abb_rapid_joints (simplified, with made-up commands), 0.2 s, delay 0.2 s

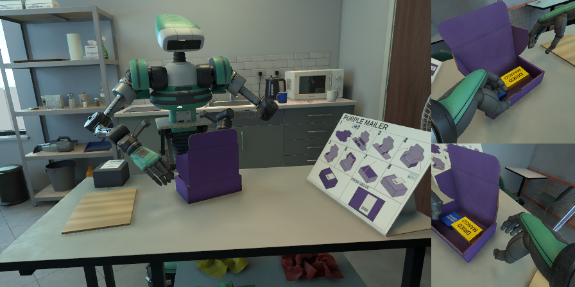R joints 35 41 -32 88 79 -54 -4, 552 -154 99, -11 46 -88, 90 42 11, 50, tips 15 15 124, 21 79 125, 4 79 125, -12 80 122, -27 82 109. L joints 36 46 -57 121 26 -58 70, 446 37 91, 0 -40 -92, -100 9 -4, 22, tips 15 -29 124, 21 -65 125, 4 -65 125, -12 -65 121, -28 -67 109. Torso joints 284. Base. Camera 1509 -209 456, -94 24 -25, 26 97 -5
T_ROB_R: MoveAbsJ [35.3,41.3,-32.2,87.7,79.1,-54.0,-4.0], v10, fine, tool0;
T_ROB_R: g_MoveTo 49.8;
T_ROB_R: Set_thumb [15.1,14.5,124.0];
T_ROB_R: Set_index [21.0,79.4,125.4];
T_ROB_R: Set_middle [3.7,79.3,125.1];
T_ROB_R: Set_ring [-12.4,79.8,121.7];
T_ROB_R: Set_little [-27.3,81.6,108.9];
T_ROB_L: MoveAbsJ [36.2,45.7,-57.2,120.9,26.2,-57.7,69.5], v10, fine, tool0;
T_ROB_L: g_MoveTo 21.7;
T_ROB_L: Set_thumb [15.1,-28.7,124.1];
T_ROB_L: Set_index [20.9,-65.4,125.2];
T_ROB_L: Set_middle [4.0,-65.3,124.9];
T_ROB_L: Set_ring [-12.1,-65.5,121.1];
T_ROB_L: Set_little [-27.9,-67.4,108.9];
Set_torso [284.0];
Set_base [0.0,0.0,0.0];

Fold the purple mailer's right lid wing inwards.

T_ROB_R: MoveAbsJ [35.0,41.5,-32.1,88.0,78.9,-53.8,-3.7], v10, fine, tool0;
T_ROB_R: g_MoveTo 50.1;
T_ROB_R: Set_thumb [15.2,14.6,124.0];
T_ROB_R: Set_index [21.1,79.3,125.4];
T_ROB_R: Set_ring [-12.3,80.2,121.6];
T_ROB_R: Set_little [-27.4,81.7,108.9];
T_ROB_L: MoveAbsJ [33.5,42.4,-53.4,124.5,19.6,-71.4,84.4], v80, fine, tool0;
T_ROB_L: g_MoveTo 30.9;
T_ROB_L: Set_thumb [15.0,-23.8,124.1];
T_ROB_L: Set_index [20.8,-70.0,125.3];
T_ROB_L: Set_middle [4.0,-69.9,125.0];
T_ROB_L: Set_ring [-12.2,-70.4,121.2];
T_ROB_L: Set_little [-27.4,-72.3,108.9];
Set_base [0.0,-0.1,0.0];
